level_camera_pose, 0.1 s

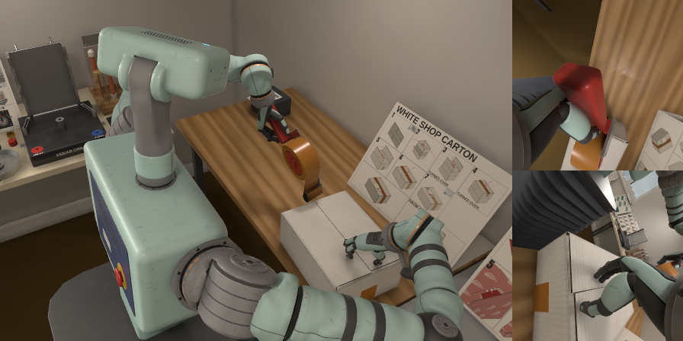R 256 870 725, 8 97 25, -91 -2 41, 47, tips 12 11 104, 18 70 105, 3 72 105. L 78 738 1056, 80 60 -4, 60 -79 8, 9, tips -4 -29 100, 18 -47 104, 10 -56 106. Base. Camera 997, 0 64 77, 100 0 0
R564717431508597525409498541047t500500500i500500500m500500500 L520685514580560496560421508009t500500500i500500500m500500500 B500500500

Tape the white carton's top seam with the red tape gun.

R564718431508597525409497541053t501496500i500502500 L524677509577564491562423481000t523472487i498519490m495523488
